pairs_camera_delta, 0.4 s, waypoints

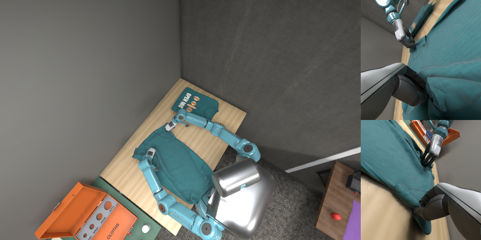R -87 76 1462, -10 26 96, -84 50 -22, 0, tips 19 46 123, 19 61 123, 4 49 126. L -227 271 1379, -22 35 91, -29 87 -40, 13, tips 15 -33 125, 22 -60 125, 4 -61 125. Base. Camera 1385, -2 -42 -91

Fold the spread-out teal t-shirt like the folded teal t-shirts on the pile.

R: position x=+0 y=+0 z=+0 thumb thumb_x=+3 thumb_y=+35 thumb_z=-22 index index_x=+1 index_y=-19 index_z=-8 middle middle_x=+1 middle_y=-17 middle_z=-10 | L: position x=+6 y=-19 z=-30 grip=+37 thumb thumb_x=+1 thumb_y=+21 thumb_z=-1 index index_x=-1 index_y=-21 index_z=+0 middle middle_x=+0 middle_y=-19 middle_z=+0 | base forward=+0 left=+0 turn_left=+0.0
